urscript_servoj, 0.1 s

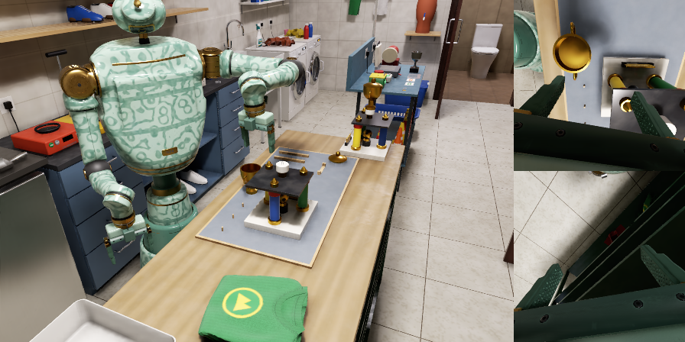R joints 6 2 -3 99 48 -127 49, 374 -235 806, 0 0 -100, 0 100 0, 110. L joints 88 49 -84 115 128 -122 41, 410 232 1081, -3 10 -99, 91 41 2, 93. Torso joints 416. Base. Camera 1391 -341 1581, -77 44 -46, 51 86 -3
servoj([0.1094, 0.0434, -0.0610, 1.7297, 0.8320, -2.2115, 0.8528]) # right
rq_move(0) # right
servoj([1.5353, 0.8629, -1.4723, 2.0052, 2.2360, -2.1298, 0.7206]) # left
rq_move(40) # left
set_torso([0.416])
set_base([0.000, 0.000, 0.0000])

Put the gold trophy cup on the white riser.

servoj([0.1095, 0.0437, -0.0616, 1.7292, 0.8310, -2.2105, 0.8527]) # right
servoj([1.4306, 0.9894, -1.4623, 2.2064, 2.0923, -1.9668, 0.8526]) # left
set_base([0.000, 0.000, 0.0002])
